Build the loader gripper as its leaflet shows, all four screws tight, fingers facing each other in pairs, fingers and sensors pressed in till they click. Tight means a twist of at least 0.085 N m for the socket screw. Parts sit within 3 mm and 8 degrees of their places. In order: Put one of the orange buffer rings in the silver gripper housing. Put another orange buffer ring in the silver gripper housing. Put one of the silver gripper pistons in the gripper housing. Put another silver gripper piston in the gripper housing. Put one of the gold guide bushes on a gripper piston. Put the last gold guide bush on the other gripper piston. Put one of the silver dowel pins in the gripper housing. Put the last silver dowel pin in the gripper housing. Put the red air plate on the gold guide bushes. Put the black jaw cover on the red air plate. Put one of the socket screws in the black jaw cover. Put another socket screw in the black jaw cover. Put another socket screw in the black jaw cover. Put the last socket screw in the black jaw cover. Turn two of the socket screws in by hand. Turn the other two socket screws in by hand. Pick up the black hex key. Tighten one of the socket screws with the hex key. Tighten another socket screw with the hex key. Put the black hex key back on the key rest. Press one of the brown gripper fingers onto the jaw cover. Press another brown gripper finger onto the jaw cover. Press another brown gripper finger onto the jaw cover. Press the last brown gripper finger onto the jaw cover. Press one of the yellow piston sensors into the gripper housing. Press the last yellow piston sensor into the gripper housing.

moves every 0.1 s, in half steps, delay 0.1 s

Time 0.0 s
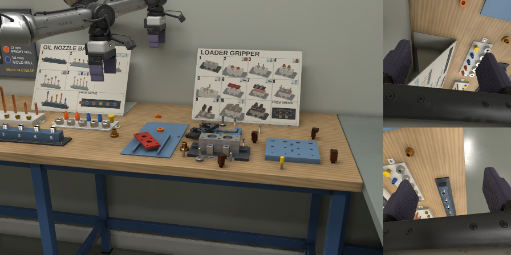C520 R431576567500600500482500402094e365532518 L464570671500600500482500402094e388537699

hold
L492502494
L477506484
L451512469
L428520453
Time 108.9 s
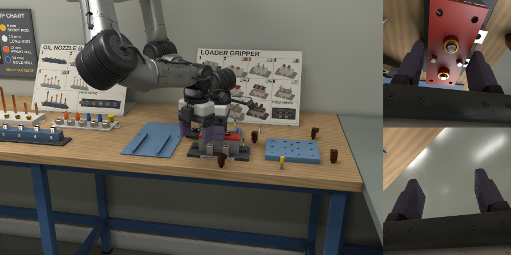C520 R502613531501600500575500434072e454543468 L521626569500600500481500402062e469572632

R492500578500500497500e523534541 L530458534
R491500605499500494500e526548564 L552458557
R489500624499500492500e527558582 L570474579
R488500631497502490500e527558595 L582488590
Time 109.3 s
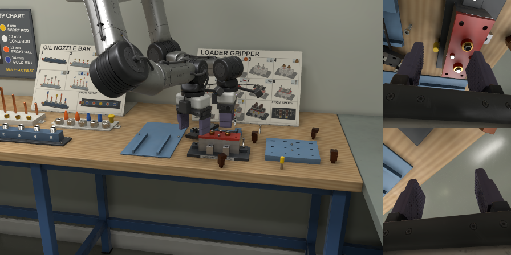C520 R500613550504600500575497434072e459550477 L529617578500600500481500402058e473572637

R488498631497500490500e526556602 L583496591
R488498631497500490500e524550608 L583500591
R487502630497500490500e520542613 L582506590
R489506624499500492500 L578512585
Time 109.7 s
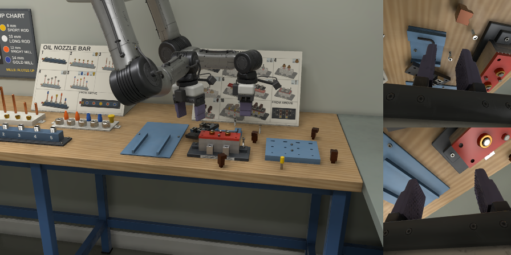C520 R497613579511599497574490434072e465563500 L548617598500600500481500402030e483571648

R494514607501500493500 L564524571
R495522580 L544532548
R497528543500500497500 L523534523
R502524514 L505526507
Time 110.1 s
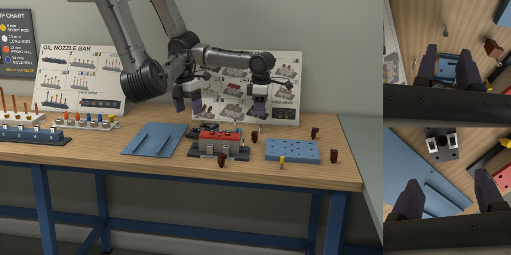C520 R496617600515599497574487434072e467568521 L560623611500600500481500402030e491568654

R502514501 L500512500
hold
L500500500
hold
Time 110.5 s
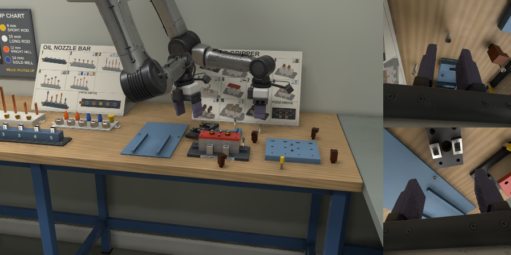C520 R496620601516599497573486434072e466569524 L560625612500600500481500402030e491568654

hold
R511508509
R524518519
R536536529500498500500
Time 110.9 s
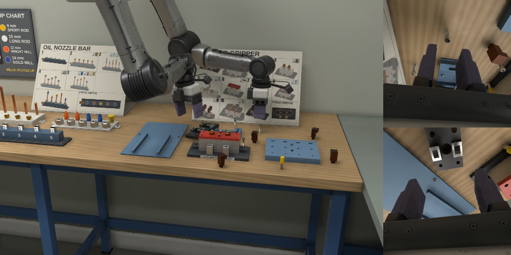C520 R498621602516599497573486434072e467569525 L560625612500600500481500402030e491568654

R542554531
R534560519
R518556506
R507544498
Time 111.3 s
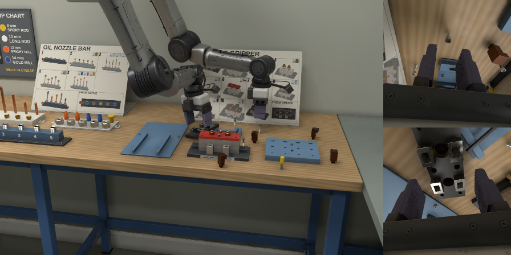C520 R506633607516599497574486434072e470568533 L560625612500600500481500402030e491568654

R501528498
R502512501
hold
hold
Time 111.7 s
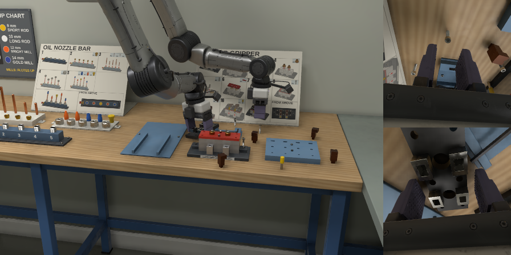C520 R506638607516599497574486434072e469569536 L560625612500600500481500402030e491568654

hold
R500500497500500500460
R500500500500500500460e507498498
R500500500500500500460
hold
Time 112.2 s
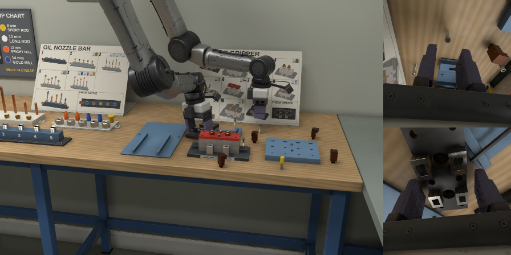C520 R506638607516599497574486434067e470568535 L560625612500600500481500402030e491568654

R498500499500500500460
R498500499500500500460
R500500500500500500490
R500500500500500500490
R500500500500500500490
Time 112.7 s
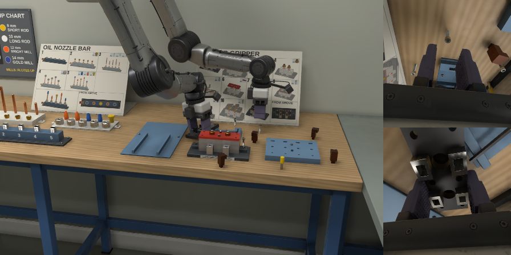C520 R506638607516599497574486434052e470568535 L560625612500600500481500402030e491568654

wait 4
R500484500500502500500
R501464496502508501500
R509442476505526504500
R517428452508546506500
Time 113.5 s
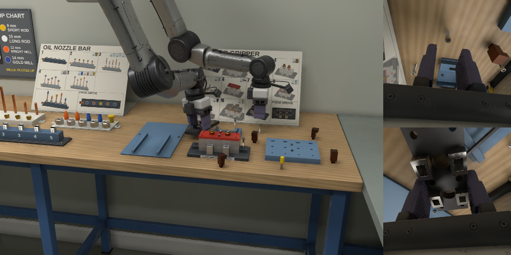C520 R506632606515599497571487430052e470568534 L560625612500600500481500402030e491568654

R526434429509562507500
R529448415508572509500
R530460407507576511500e473500448
R530468407507576511500e474498452
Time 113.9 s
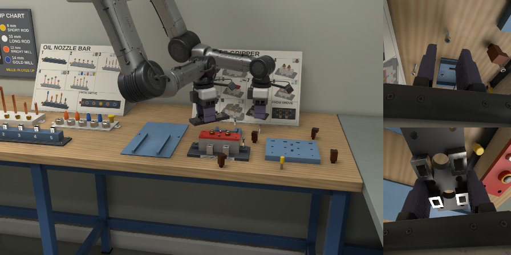C520 R512619589507600498529496405052e465569523 L560625612500600500481500402030e491568654

R531480410504564508500
R528492420502550507500
R518506448502530504500
R509516476499514502500
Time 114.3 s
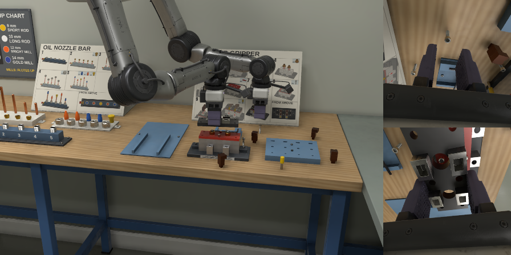C520 R518616571500600500485500401052e460569513 L560625612500600500481500402030e491568654

R502514494500506500500
R503506500
hold
hold
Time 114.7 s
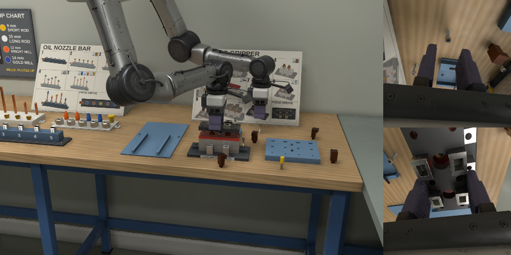C520 R518619569500600500481500402052e459569513 L560625612500600500481500402030e491568654

hold
hold
R500502500
R499508502
R499510502
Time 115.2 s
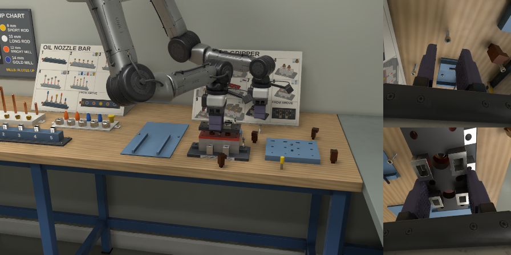C520 R518619569500600500481500402052e459569513 L560625612500600500481500402030e491568654

R499508502
R500506500
R500508500
R500508500
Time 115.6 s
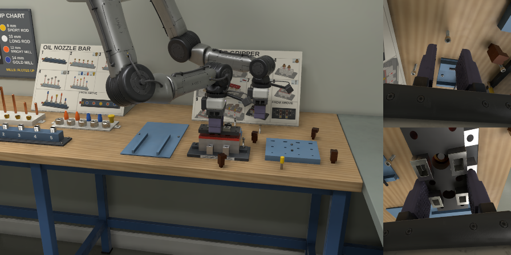C520 R518621569500600500481500402052e459569513 L560625612500600500481500402030e491568654

R500498500
hold
hold
hold
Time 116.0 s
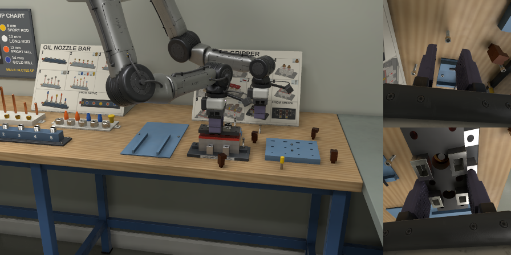C520 R518621569500600500481500402052e459569513 L560625612500600500481500402030e491568654

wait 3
R501500498499502502500
R501502498
R501506498
R498510499
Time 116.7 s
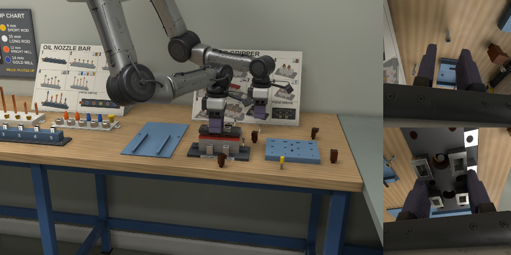C520 R519621569500600500480500402052e459569514 L560625612500600500481500402030e491568654

R498512499
R500506500
R500504500
hold
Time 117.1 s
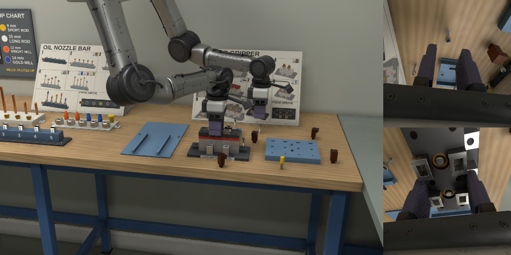C520 R518624569499600500480500402052e459569514 L560625612500600500481500402030e491568654

hold
hold
R500500500500500500510
hold
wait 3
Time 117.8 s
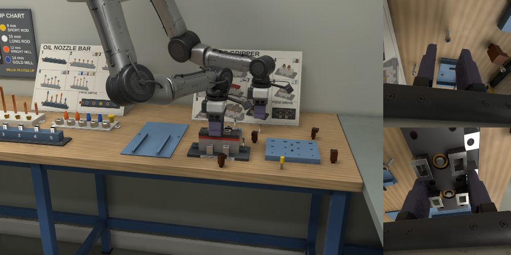C520 R518624569500600500480500402058e459569514 L560625612500600500481500402030e491568654

hold
R500498500 L501502498
R500484500 L507512498
R498468496500498500468 L515522497
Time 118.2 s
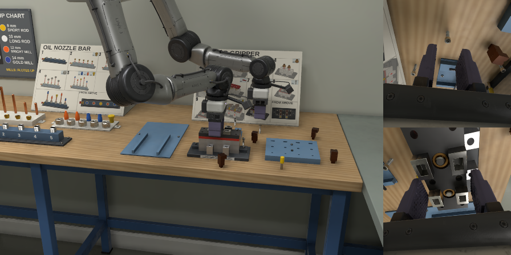C520 R518623569499600500480500402062e459569514 L560626612500600500481500402030e491568654

R491448480500492500500 L515534497
R479436458500484500500 L510542497
R460448428500470500500 L502536497
R448468405499462502500 L501524498
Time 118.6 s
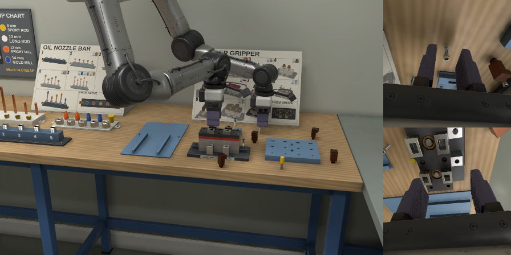C520 R515611563500600500490500401060e458568508 L563633611500600500481500402030e494567651

R448490405499466502500
R458508424500472500500
R475522457500482500500 L500500503
R488526483
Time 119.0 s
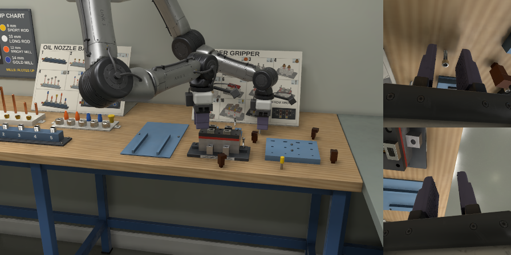C520 R505610545500600499514499401030e449561488 L563635611500600500481500402030e495566650

R498518496
hold
hold
hold
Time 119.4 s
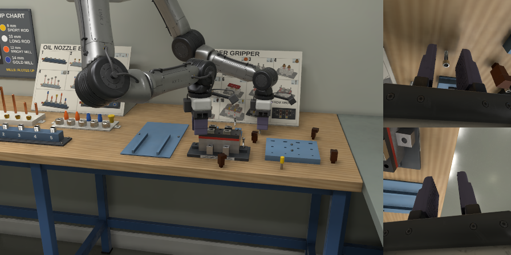C520 R504613543500600499515499401030e447560486 L563636611500600500481500402030e495566650

L500500500500500500470
hold
hold
hold
hold
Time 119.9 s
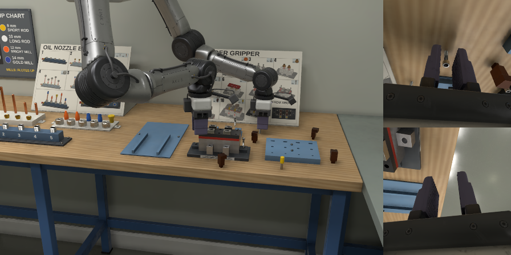C520 R504613544500600499515499401030e447560486 L563636611500600500481500402015e495566650

hold
hold
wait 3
L498484499
L493466492
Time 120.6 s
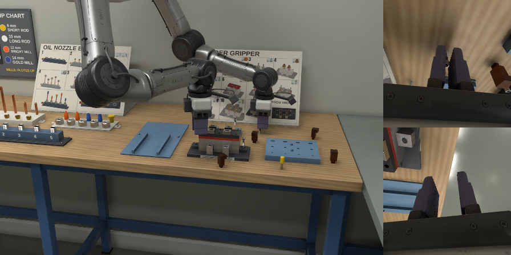C520 R504613544500600499515499401030e447560486 L563636611500600500481500402009e495566650

L479452468
L463442440
L449442413
L439448400
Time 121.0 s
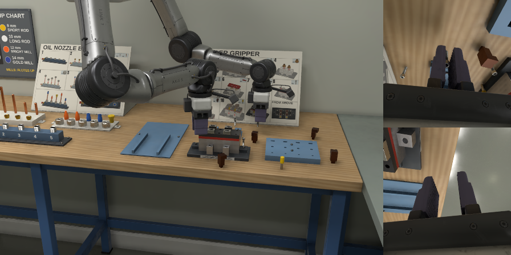C520 R504613544500600499515499401030e447560486 L559625604500600500481500402009e491568649

L435450395
L437456396
L442470406
L452484422
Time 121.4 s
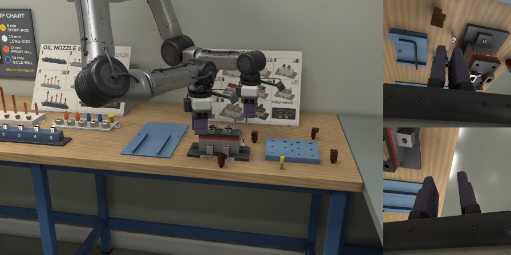C520 R504613544500600499515499401030e447560486 L545615582500600500481500402009e485569637

L469502452
L486514479
L497514495
L500508497
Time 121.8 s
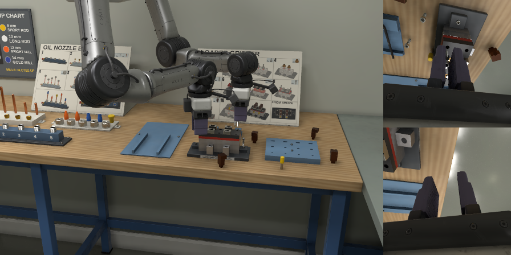C520 R504613543500600499515499401030e447560486 L538614570500600500481500402009e482569630

hold
hold
hold
L499502502
L499506502
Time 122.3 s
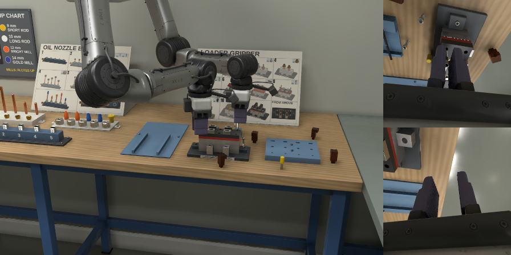C520 R504613544500600499515499401030e447560486 L538615570500600500481500402009e482569629

L499510502
L500510500
L500508500
L500508500
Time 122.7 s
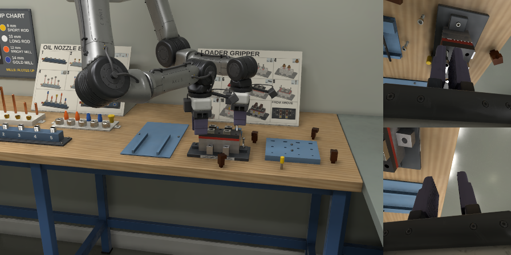C520 R504613544500600499515499401030e447560486 L538617570500600500481500402009e481569630

L500510500
L500512500
L500512500
L500510500
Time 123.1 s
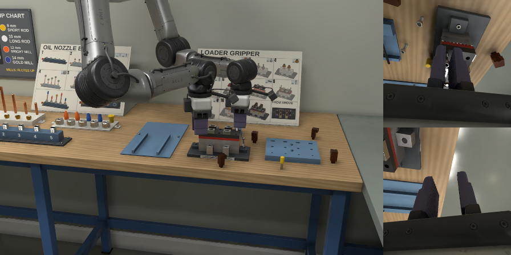C520 R504613544500600499515499401030e447560486 L538619570500600500481500402009e481569629

L500510500
L500512500
L500508500
hold
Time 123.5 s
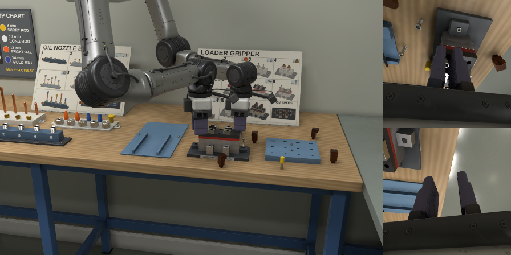C520 R504613543500600499515499401030e447560486 L538622570500600500481500402009e481569629

hold
L500502500500500500510
L500502500500500500509
hold
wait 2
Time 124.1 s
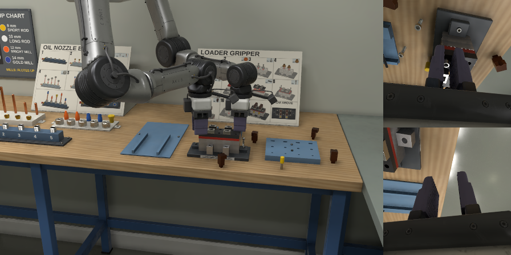C520 R504613544500600499515499401030e447560486 L538622570500600500481500402016e482569629

hold
L500490500
L500476500
R505496507500498500500 L500470523500500500512
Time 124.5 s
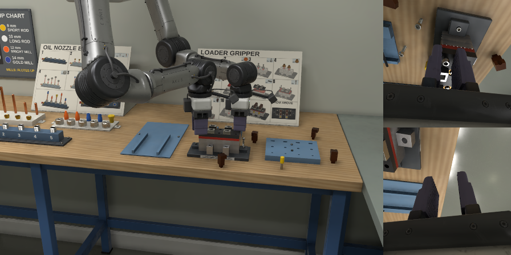C520 R504613544500600499515499401030e447560486 L538620570500600500481500402018e481569629

R516492518 L501470560
R537490540502496501500e543508529 L502478594e489516575
R560492563502494501500e566514552 L503494615
R580494579500492500500e583516573 L506504625
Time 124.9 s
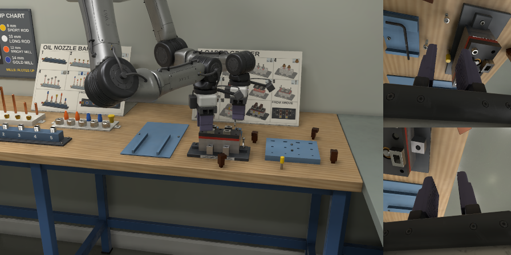C520 R510612549499600500517500402030e452561490 L538615585500600500481500402030e479571639

R589498591500488500500 L504508628502500501500
R594504594500486500500 L502512626
R594512594501486498500 L502514624
R582530583501488498500 L503520612
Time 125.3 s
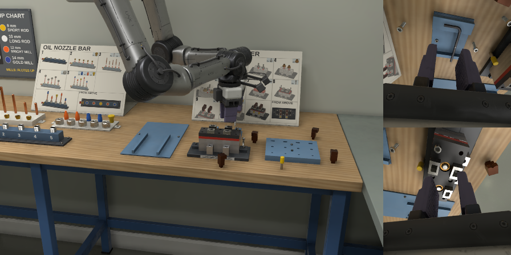C520 R530612569499600500526500404030e471563508 L539617612500600500481500402030e474573660

R562550564500490500500 L502528594
R537556537498494499500 L500530564
R516548515 L500530533
R503532500501498498500 L498524509
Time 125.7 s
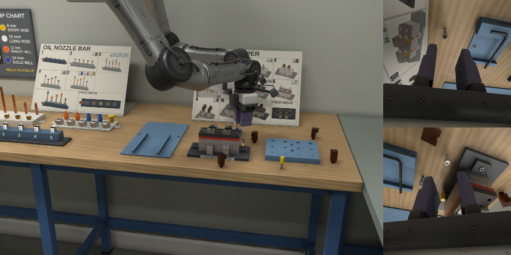C520 R542622582499600499532500405030e483561526 L539623631500600500481500402030e470571674

R499514494
hold
hold
hold
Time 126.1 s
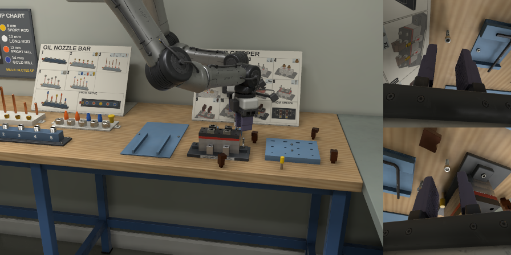C520 R542625581500600500533500406030e483561528 L539625631500600500481500402030e470571674

R506512502
R512526504
R511536506
R508542503
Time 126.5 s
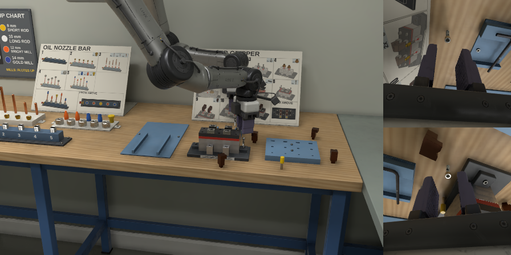C520 R544629582500600500533500406030e484561530 L539625631500600500481500402030e470571674

R504536501
R503522500
R500510500
hold
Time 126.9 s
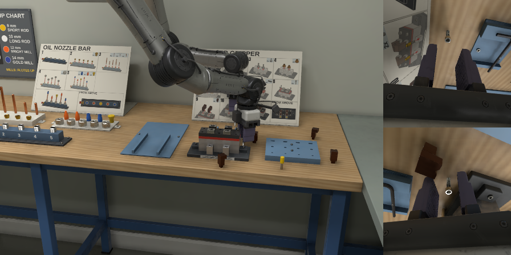C520 R545636582500600500533500406030e485561534 L539625631500600500481500402030e470571674

hold
hold
R501500498500502500470
hold
hold
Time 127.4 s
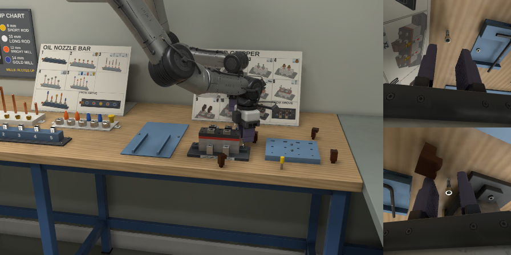C520 R544636582500600500532500405030e485561534 L539625631500600500481500402030e470571674

hold
hold
hold
hold
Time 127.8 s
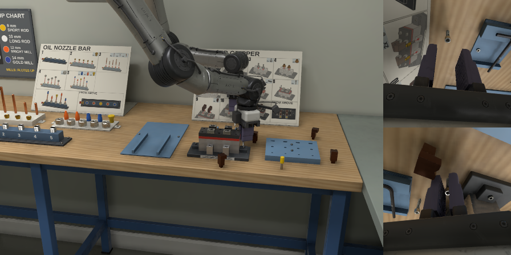C520 R545636582500600500532500405009e485561534 L539625631500600500481500402030e470571674

hold
R500484500
R498462499500502500500
R498434493500508500500
R494412482500516500500e494498452
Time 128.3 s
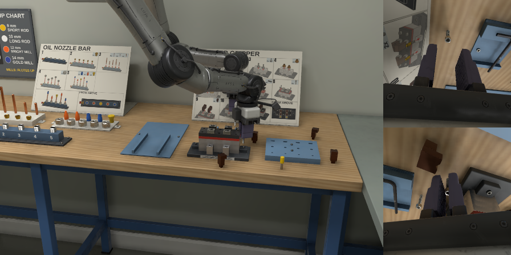C520 R544632582500600500531500405009e484561532 L539625631500600500481500402030e470571674

R482408458500522500500e484500434
R471420431499526502500
R463458417499524502500
R466496424500518503500
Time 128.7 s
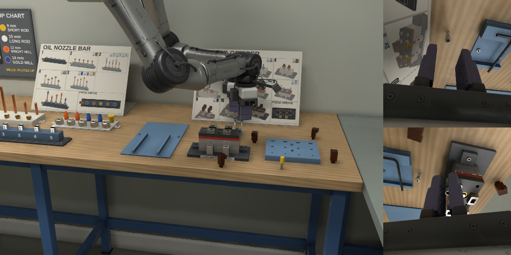C520 R541613573501600500516500401009e480561518 L539625631500600500481500402030e470571674

R479516453500510503500
R493522479500504500500
R498518496 L502500501
R498510499500502500500
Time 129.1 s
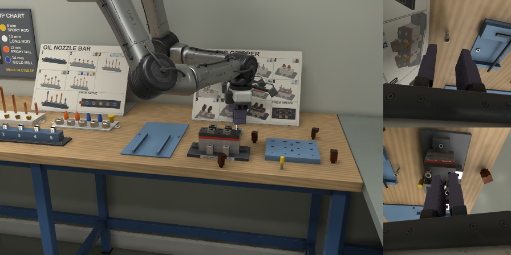C520 R536614562500600500508500400009e473563510 L539625631500600500481500402030e470571674

hold
hold
R500500500
hold
hold
